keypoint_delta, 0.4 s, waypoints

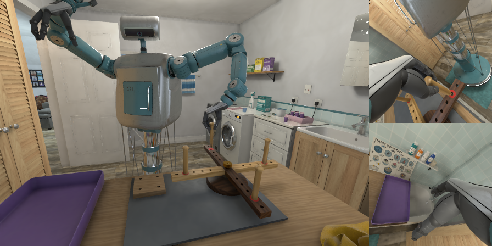R -449 -139 643, 0 100 0, -35 0 -94, 96, tips 15 -12 123, 21 106 124, 4 106 125. L 139 227 790, 0 100 0, 99 0 -11, 10, tips 15 -35 124, 24 -59 126, 7 -60 125. Base. Camera 431, 0 25 97, 100 0 0

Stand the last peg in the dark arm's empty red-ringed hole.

R500499501 L500504498490500501510500499t501488496i499506498m500505498 B500500500
